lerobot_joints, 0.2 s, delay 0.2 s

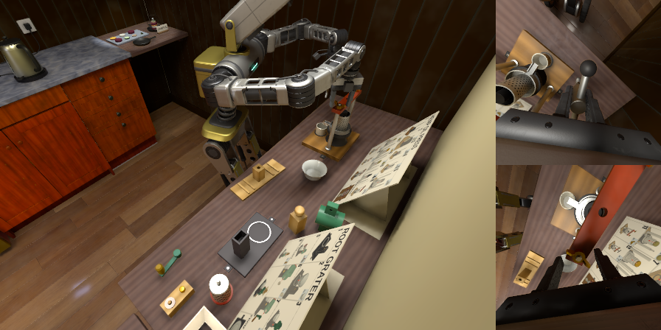R joints 100 5 -88 72 -81 96 -43, 470 31 273, 0 0 -100, 93 36 0, 58. L joints 86 63 -76 113 -88 100 -122, 400 272 232, 0 0 -100, -14 99 0, 23. Torso joints 442. Base. Camera 452 -929 846, -27 64 -72, 94 35 -4
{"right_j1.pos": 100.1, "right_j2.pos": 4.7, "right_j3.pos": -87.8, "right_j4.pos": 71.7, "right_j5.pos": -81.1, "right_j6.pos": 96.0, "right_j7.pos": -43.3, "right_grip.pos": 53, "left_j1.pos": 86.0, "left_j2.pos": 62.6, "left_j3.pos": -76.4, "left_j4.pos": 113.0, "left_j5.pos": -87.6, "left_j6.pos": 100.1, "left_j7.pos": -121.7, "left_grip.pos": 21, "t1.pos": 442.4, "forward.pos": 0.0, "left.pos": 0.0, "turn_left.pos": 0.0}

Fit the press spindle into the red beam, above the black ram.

{"right_j1.pos": 99.9, "right_j2.pos": 4.6, "right_j3.pos": -88.0, "right_j4.pos": 71.7, "right_j5.pos": -81.3, "right_j6.pos": 95.8, "right_j7.pos": -43.2, "right_grip.pos": 53, "left_j1.pos": 86.2, "left_j2.pos": 62.6, "left_j3.pos": -76.3, "left_j4.pos": 113.0, "left_j5.pos": -87.4, "left_j6.pos": 100.2, "left_j7.pos": -121.6, "left_grip.pos": 12, "t1.pos": 442.5, "forward.pos": -0.2, "left.pos": 0.0, "turn_left.pos": 0.0}
